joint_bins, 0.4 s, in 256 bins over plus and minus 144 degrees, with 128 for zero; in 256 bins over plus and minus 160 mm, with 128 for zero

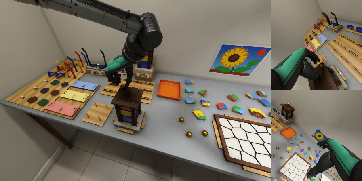R joints 126 80 -64 109 -87 105 -151, 408 -364 418, 1 0 -100, 100 -1 1, 96, tips 15 -12 123, 21 106 124, 4 106 125, -13 107 122, -28 104 102. L joints 141 19 -124 103 103 -97 143, 483 122 194, 1 -1 -100, -25 -97 0, 25, tips 15 -27 124, 24 -67 126, 6 -67 125, -10 -40 66, -22 -39 60. Torso joints 207. Base. Head 9 33. Camera 162 13 461, 72 13 -68, 15 -99 -3

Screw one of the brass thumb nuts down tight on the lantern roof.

128 128 128 128 128 128 128 255 128 128 128 128 128 128 128 128 128 128 128 128 128 128 128 124 123 125 113 144 121 149 67 128 128 128 128 128 128 128 128 128 128 128 128 128 128 128 128 128 128 128 128 128
